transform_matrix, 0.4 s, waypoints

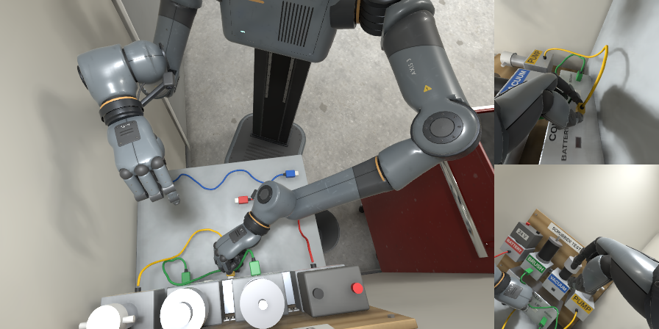R 582 -56 346, 44 39 -81, 61 53 59, 7, tips 17 30 124, 25 63 125, 6 44 75, -13 40 67. L 664 67 60, 63 20 -75, -56 78 -27, 4, tips 12 -33 123, 25 -61 125, 6 -45 63, -14 -43 56. Base. Camera 656 113 792, -35 -12 -93, -32 95 -1
right matrix: -0.657 0.611 0.442 0.582 0.754 0.526 0.394 -0.056 0.008 0.592 -0.806 0.346; gripper: 0.007; thumb: 0.017 0.030 0.124; index: 0.025 0.063 0.125; middle: 0.006 0.044 0.075; ring: -0.013 0.040 0.067
left matrix: -0.531 -0.562 0.634 0.664 -0.594 0.781 0.196 0.067 -0.605 -0.273 -0.748 0.060; gripper: 0.004; thumb: 0.012 -0.033 0.123; index: 0.025 -0.061 0.125; middle: 0.006 -0.045 0.063; ring: -0.014 -0.043 0.056
base: 0.000 0.000 0.000

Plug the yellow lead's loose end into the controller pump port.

right matrix: -0.666 0.602 0.440 0.580 0.746 0.538 0.394 -0.057 0.000 0.591 -0.807 0.347; thumb: 0.017 0.029 0.124
left matrix: -0.525 -0.566 0.636 0.679 -0.596 0.778 0.201 0.078 -0.608 -0.273 -0.745 0.058; gripper: 0.000; thumb: 0.022 -0.072 0.104; index: 0.022 -0.023 0.102; ring: -0.013 -0.043 0.057
